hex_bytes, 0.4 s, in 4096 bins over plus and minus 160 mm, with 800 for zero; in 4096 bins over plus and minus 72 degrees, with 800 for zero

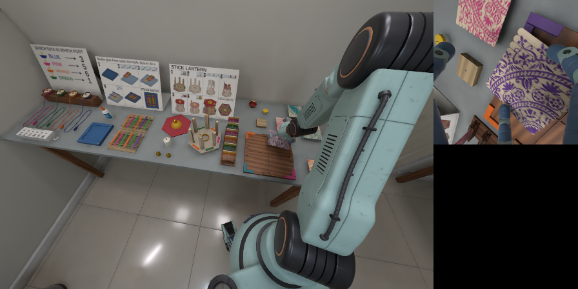R 359 640 492, 11 84 52, -28 53 -80, 117, tips 0 -73 146, 56 30 148, -56 30 148. Base. Camera 725, 0 84 55, 100 0 0

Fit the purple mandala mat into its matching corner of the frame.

86993B8608457CF744470800800800800800800800800800800800800
